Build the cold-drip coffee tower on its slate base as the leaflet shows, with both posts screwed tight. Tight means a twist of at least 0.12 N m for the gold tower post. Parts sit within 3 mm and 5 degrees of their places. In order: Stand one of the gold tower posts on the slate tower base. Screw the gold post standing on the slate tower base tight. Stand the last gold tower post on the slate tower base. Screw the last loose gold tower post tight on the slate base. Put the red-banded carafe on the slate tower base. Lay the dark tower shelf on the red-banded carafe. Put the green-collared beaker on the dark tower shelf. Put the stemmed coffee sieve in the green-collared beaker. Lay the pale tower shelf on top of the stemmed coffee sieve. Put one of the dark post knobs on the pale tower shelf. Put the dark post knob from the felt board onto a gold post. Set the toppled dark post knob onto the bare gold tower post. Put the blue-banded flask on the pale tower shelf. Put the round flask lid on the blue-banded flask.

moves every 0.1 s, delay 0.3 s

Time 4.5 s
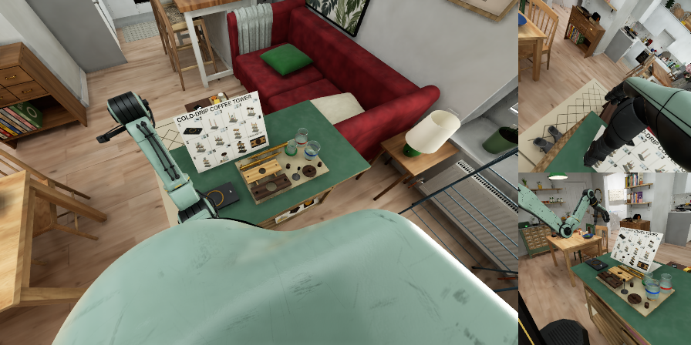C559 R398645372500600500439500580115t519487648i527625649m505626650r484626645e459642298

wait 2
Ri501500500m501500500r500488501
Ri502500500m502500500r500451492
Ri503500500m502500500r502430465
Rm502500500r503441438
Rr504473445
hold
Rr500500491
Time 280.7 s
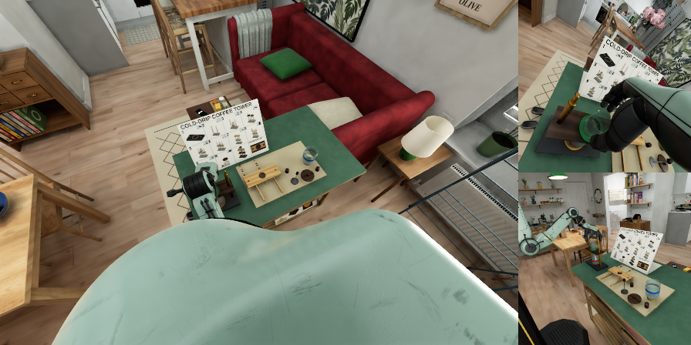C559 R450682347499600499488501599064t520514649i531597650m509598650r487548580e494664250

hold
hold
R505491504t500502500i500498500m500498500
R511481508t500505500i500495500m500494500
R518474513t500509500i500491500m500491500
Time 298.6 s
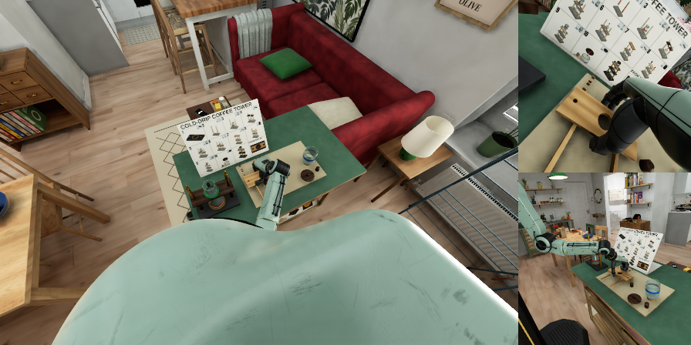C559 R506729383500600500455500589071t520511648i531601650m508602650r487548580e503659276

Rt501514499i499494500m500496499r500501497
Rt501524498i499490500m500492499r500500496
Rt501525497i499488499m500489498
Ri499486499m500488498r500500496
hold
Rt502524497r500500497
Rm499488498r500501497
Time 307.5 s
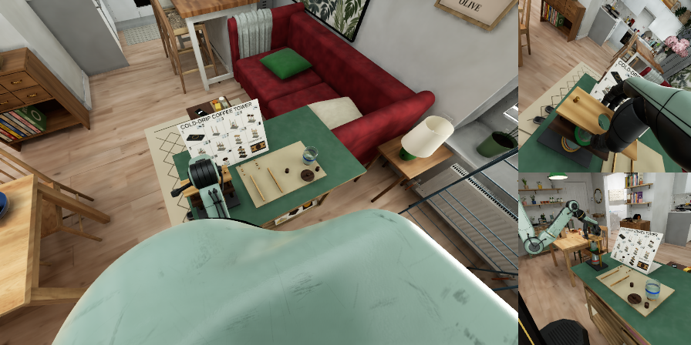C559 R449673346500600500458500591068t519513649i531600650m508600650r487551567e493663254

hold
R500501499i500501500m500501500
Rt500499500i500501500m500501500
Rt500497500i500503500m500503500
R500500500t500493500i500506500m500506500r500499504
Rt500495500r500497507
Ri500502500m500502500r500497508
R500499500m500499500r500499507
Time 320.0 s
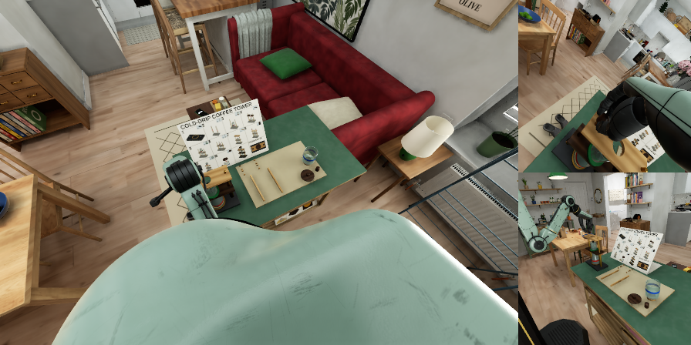C559 R432665337497600503440496580011t520543648i531572650m507573650r487551567e490663257

R500504500
R500504500
R500504500
R500505500
R500505500
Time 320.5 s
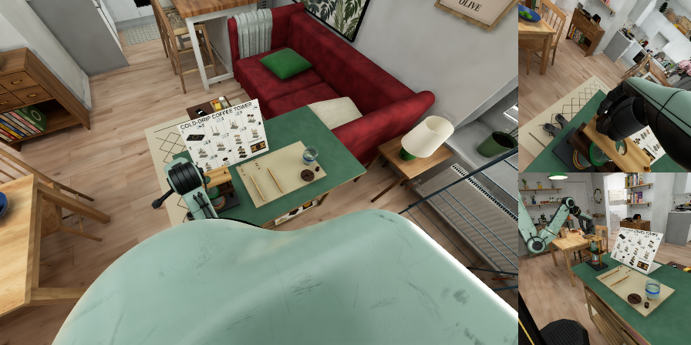C559 R432667337497600503440496580011t519543648i531572650m507573650r487551567e491663256

R500504500
R500503500
hold
Rt500517494i498491496m500489495
R500501500500500500500t501519493i497490496m500487494
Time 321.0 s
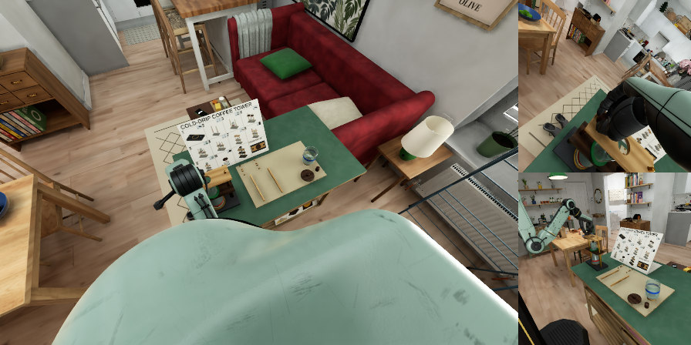C559 R432669337497600503440496580011t519542648i531572650m507573650r487551567e491663254

Rt501516495i498492497m500490496
R500501500t500506499i500498500m500497499
Rt500500499i501501500m500501500
Rt500499500i500501500m500501500
Ri500501500m500501500
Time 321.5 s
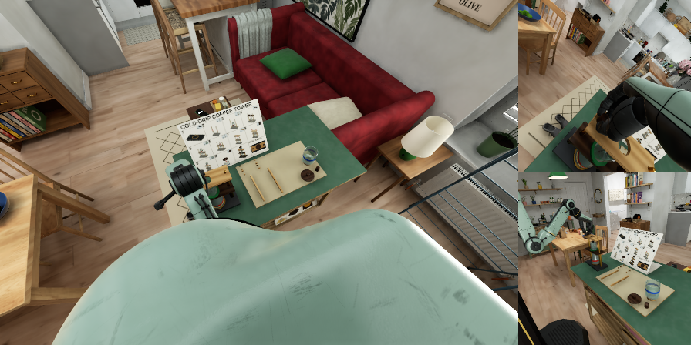C559 R432669337497600504440495580012t519542649i531572650m507573650r487551567e492663254

Rt500499500i500501500m500501500
Rt500498500i500503500m500503500
Rt500492500i500508500m500507500r500499503
Rt500490500m500509500r500497507
Rt500490500i499504500m501508500r500498509
Rt500492500i499500500m501505500r500498507
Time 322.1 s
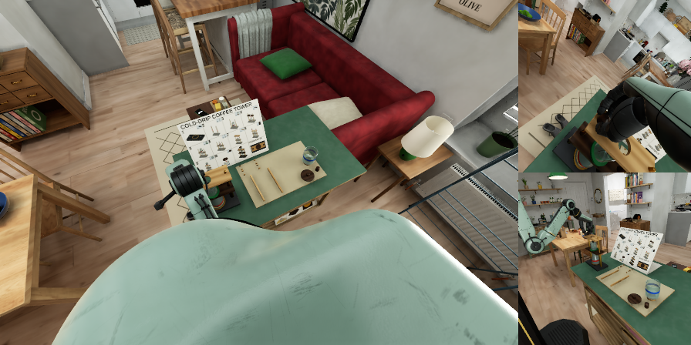C559 R432669337497600504440496580017t519539648i531576649m507576650r487551567e492663254

Rr500500505
Rt500501500m500498500r500500504
Rt501506500m500498500r500500502
Rt501515497i500495499m500494498r500500498
Rt502522494i499491498m500491497r500500496
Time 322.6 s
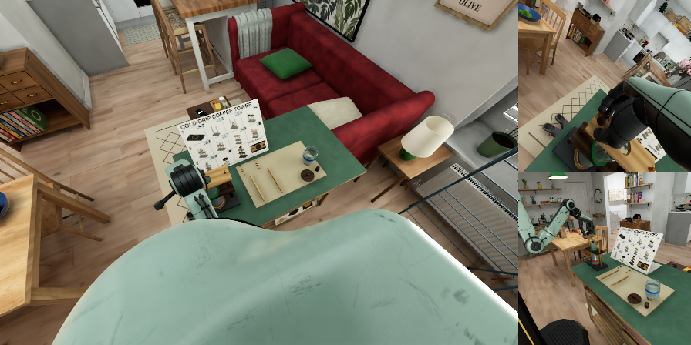C559 R432669337497600504440496580036t519527648i530581650m508585650r487548578e492663254

R500499500t502521494i499490498m499490497
R500493500t501511497m499494499r500500497
R500487500t500503500i500498500m500498500r500500497
R500483501t499495502i500502501m501502501r500500497
R500482501t499492502i500503501m501503501r500501497
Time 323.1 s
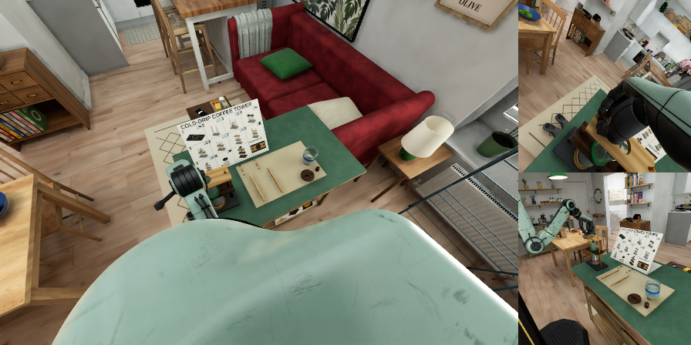C559 R433669337497600503440496580012t521544645i530574649m508577648r487548576e491663255

R500488500t499492502i500503501m500503501
Rt499494501i500504500m500501501r500501500
Rt500494501i500504500m500501501r500499507
hold
Rr500499506
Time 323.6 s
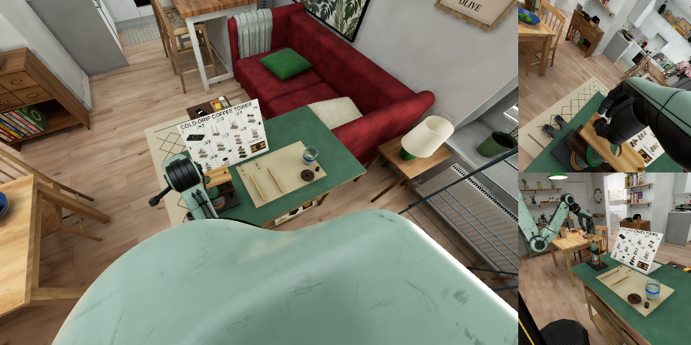C559 R433661337497600504440495580023t520536648i530577650m508580649r487549572e489663259

R504499502500501500500t500498500i500501500m500501500
R513498506500503500500
R525498509500505500500
R536497513500507500500
R543497515500508500500
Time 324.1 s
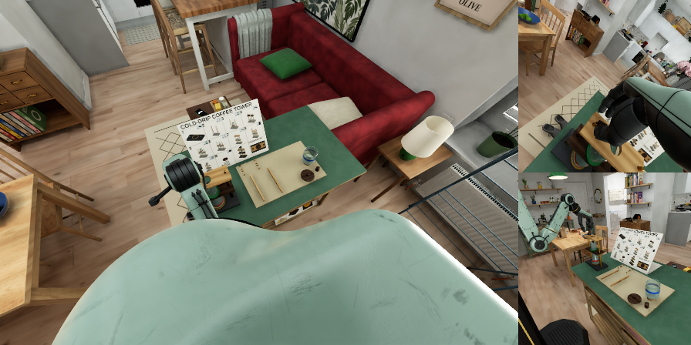C559 R433661337497600504440496580030t520531648i530581650m508581650r487548579e489663259

R547498516500509499500
R549500516499509499500
R550501515499509499500
R550502515500510499500
R550504515500510499500
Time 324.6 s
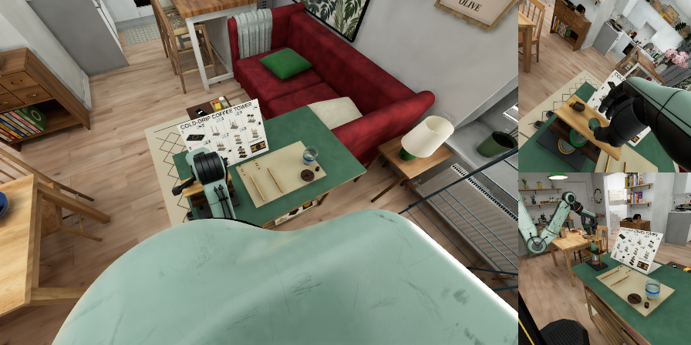C559 R453660345497600504452495587032t519530648i530581650m508582650r487548579e492663259

R550505514500509499500
R550506513500509499500
R550508513500510498500
R550509513500510498500
R549510513500509499500
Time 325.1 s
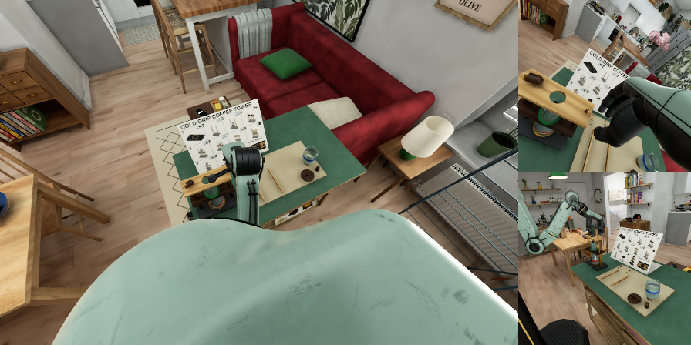C559 R484662354497600503469496595032t519530648i530581650m508582650r487548579e497663261

R549512513500510499500
R550514512499510499500
R549514512500510499500
R548516513500511499500
R547518513500511499500
